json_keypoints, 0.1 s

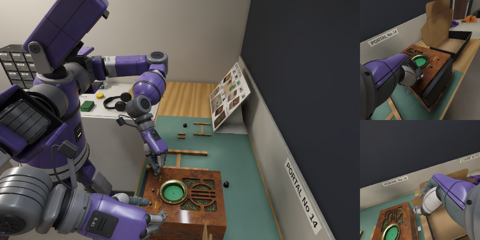R 419 -389 1254, 35 62 -71, 87 -50 0, 17, tips 15 24 125, 15 69 126, 6 44 74, -10 40 66. L 357 -125 1067, -14 -28 -95, -87 49 -1, 0, tips 23 -70 105, 21 -74 125, 6 -45 75, -10 -40 66. Base. Camera 483 -620 1641, -4 81 -58, 100 7 2
{"right": {"points": [377.6, -463.3, 1339.0, 403.1, -380.1, 1254.3, 435.6, -398.7, 1254.1], "thumb": [14.8, 23.8, 124.6], "index": [15.5, 68.8, 125.7], "middle": [6.3, 43.6, 74.2], "ring": [-10.0, 40.4, 65.8]}, "left": {"points": [374.3, -92.1, 1181.4, 348.4, -120.3, 1067.3, 365.7, -130.2, 1067.5], "thumb": [23.5, -70.5, 104.7], "index": [21.2, -74.4, 125.2], "middle": [6.3, -45.0, 75.1], "ring": [-9.9, -40.4, 66.0]}, "base": [0.0, 0.0, 0.000]}

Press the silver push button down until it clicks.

{"right": {"points": [378.2, -464.1, 1338.7, 403.6, -380.8, 1254.0, 436.1, -399.4, 1253.8], "thumb": [15.2, 23.8, 124.7], "index": [15.3, 69.0, 125.7], "ring": [-10.0, 40.4, 65.9]}, "left": {"points": [374.2, -92.4, 1168.0, 346.9, -119.5, 1053.9, 364.5, -129.4, 1053.8], "thumb": [23.7, -75.8, 100.2], "index": [21.2, -67.9, 125.1], "middle": [6.6, -44.0, 74.6], "ring": [-9.9, -40.6, 65.9]}, "base": [0.0, 0.1, 0.000]}
